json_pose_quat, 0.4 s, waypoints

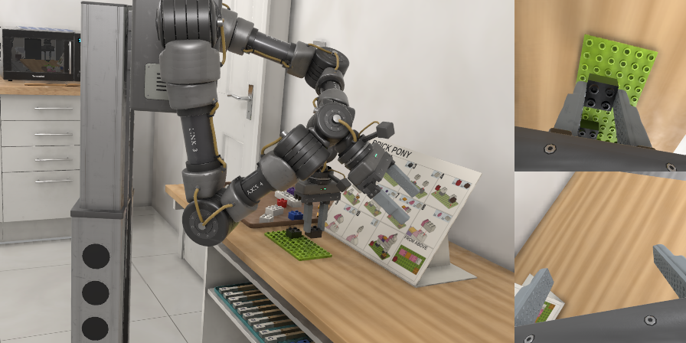R 502 -347 252, 75 -22 -63, -42 -89 -19, 110. L 403 29 68, 0 1 -100, -93 -38 0, 30. Base. Camera 112 -1443 566, 9 97 -24, 99 -7 7
{"right": {"position": [0.502, -0.347, 0.252], "rotation": [0.010, 0.869, -0.239, 0.432], "gripper": 0.110}, "left": {"position": [0.403, 0.029, 0.068], "rotation": [0.003, -0.830, 0.558, 0.001], "gripper": 0.030}, "base": [0.000, 0.000, 0.000]}

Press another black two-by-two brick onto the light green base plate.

{"right": {"position": [0.502, -0.346, 0.252]}, "left": {"position": [0.403, 0.029, 0.059], "rotation": [0.003, -0.829, 0.559, 0.001], "gripper": 0.000}}
